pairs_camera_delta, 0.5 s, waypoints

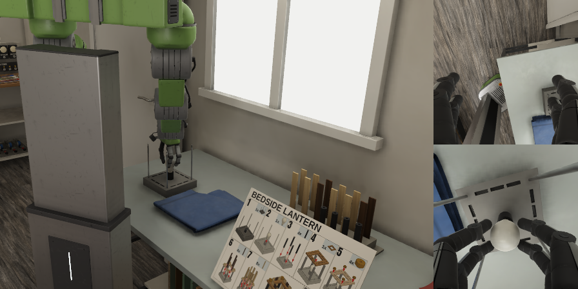R -205 77 1853, -4 94 34, -51 -32 80, 35, tips 18 -27 146, 18 25 146, -18 25 146, -18 -25 146. L -591 -169 1829, -3 94 34, 87 -14 47, 126, tips 18 74 147, 18 -74 147, -18 -74 147, -18 74 147. Base. Camera 826, 4 -94 -34

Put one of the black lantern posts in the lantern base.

R: position x=+1 y=-35 z=-14 rotation rx=+0.0 ry=-0.1 rz=+0.0 grip=+3 thumb thumb_x=+0 thumb_y=+0 thumb_z=+0 index index_x=+0 index_y=+2 index_z=+1 middle middle_x=+0 middle_y=+1 middle_z=+1 ring ring_x=+0 ring_y=-1 ring_z=+1 | L: position x=+0 y=+0 z=+0 | base forward=+0 left=+0 turn_left=+0.0
